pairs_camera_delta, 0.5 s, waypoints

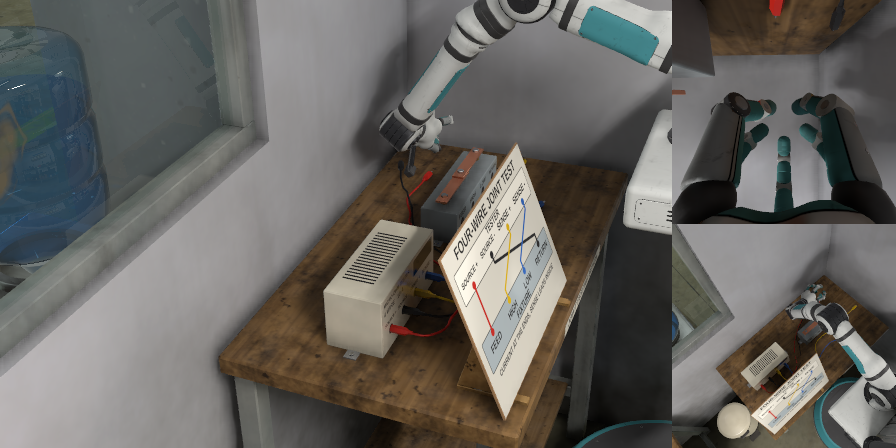R 209 -228 2177, 31 -15 94, -46 -89 1, 42, tips 0 -29 147, 28 -9 147, 17 23 147, -17 24 147, -27 -9 147. Base. Camera 1069, -5 -86 -51

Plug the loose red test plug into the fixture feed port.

position x=+12 y=+65 z=+39 rotation rx=-15.9 ry=+15.7 rz=+26.8 grip=+1 thumb thumb_x=+0 thumb_y=-1 thumb_z=+1 index index_x=+0 index_y=+0 index_z=+0 middle middle_x=+0 middle_y=+0 middle_z=+0 ring ring_x=+0 ring_y=+0 ring_z=+0 little little_x=-1 little_y=+0 little_z=+0 | base forward=+0 left=+0 turn_left=+0.0
